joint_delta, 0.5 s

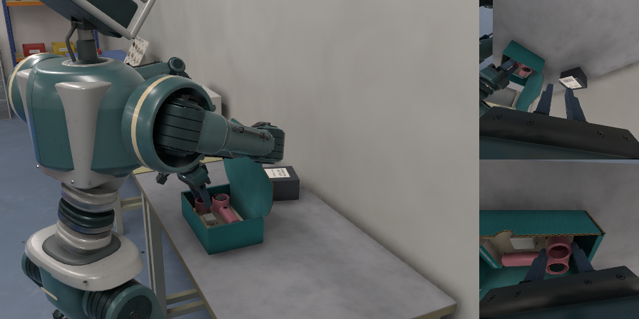R joints 68 2 -101 93 -132 87 -69, 400 57 68, 33 -9 -94, 24 97 0, 45. L joints 75 37 -66 52 109 -87 -79, 598 235 233, -1 -62 -79, 100 -1 0, 24. Torso joints 465. Base. Camera -531 -856 706, 72 59 -36, 63 -77 -1

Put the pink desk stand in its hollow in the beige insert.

R497497495497496499502497 B500500500
